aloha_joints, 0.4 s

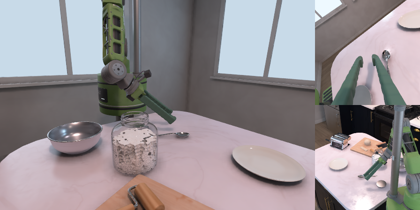R joints -60 54 102 61 60 47, 105 545 75, -75 21 -63, 46 85 -27, 40. Torso joints 129. Camera 643 1084 324, -63 -73 -26, -76 65 2
[-1.051, 0.946, 1.784, 1.057, 1.046, 0.814, 0.29, 0.129]

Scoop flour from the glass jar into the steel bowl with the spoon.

[-0.956, 1.027, 1.816, 1.352, 1.082, 0.445, 0.29, 0.129]
